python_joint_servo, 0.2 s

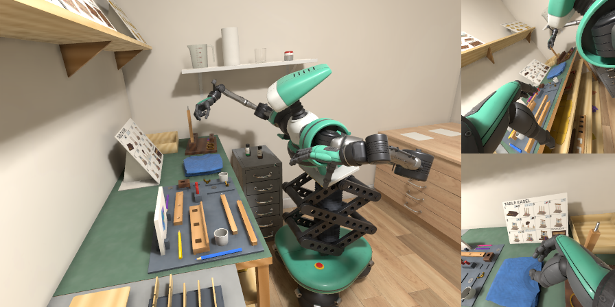R joints 83 86 -29 101 110 -70 44, 563 -342 1008, 11 70 -70, 98 -19 -5, 22, tips 15 28 125, 23 65 126, 6 65 126, -10 41 66, -22 39 59. L joints -56 45 105 112 155 -90 -63, 290 432 952, 28 -40 -87, -49 72 -49, 96, tips 15 12 123, 21 -106 124, 4 -106 125, -13 -107 122, -28 -104 102. Torso joints 73. Base. Camera 652 1146 1315, -14 -93 -34, -98 18 -8
right.servo_j([1.451, 1.501, -0.510, 1.755, 1.924, -1.219, 0.776])
right.gripper.move(0.022)
right.move_thumb(0.015, 0.028, 0.125)
right.move_index(0.023, 0.065, 0.126)
right.move_middle(0.006, 0.065, 0.126)
right.move_ring(-0.010, 0.041, 0.066)
right.move_little(-0.022, 0.039, 0.059)
left.servo_j([-0.978, 0.793, 1.841, 1.955, 2.711, -1.575, -1.101])
left.gripper.move(0.096)
left.move_thumb(0.015, 0.012, 0.123)
left.move_index(0.021, -0.106, 0.124)
left.move_middle(0.004, -0.106, 0.125)
left.move_ring(-0.013, -0.107, 0.122)
left.move_little(-0.028, -0.104, 0.102)
torso.move(0.073)
base.move(0.000, 0.000, 0.000)

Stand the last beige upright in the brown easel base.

right.servo_j([1.392, 1.475, -0.550, 1.861, 1.845, -1.093, 0.866])
right.move_ring(-0.010, 0.040, 0.066)
right.move_little(-0.021, 0.038, 0.059)
